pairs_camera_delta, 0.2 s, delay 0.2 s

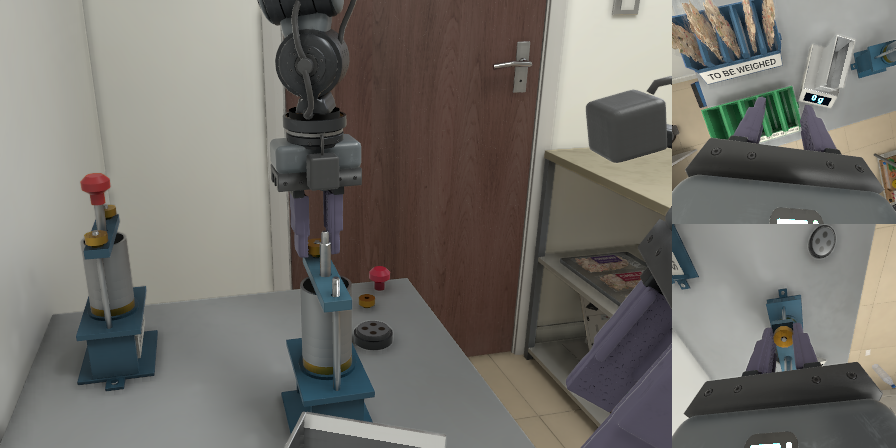R -22 22 758, 1 94 35, 97 -10 24, 27. L 142 100 336, -43 80 41, 22 -35 91, 50. Camera 496, -1 -94 -35

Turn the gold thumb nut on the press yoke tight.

R: position x=+0 y=+1 z=-1 rotation rx=+0.4 ry=+48.1 rz=+17.9 grip=-6 | L: position x=+0 y=+0 z=-1
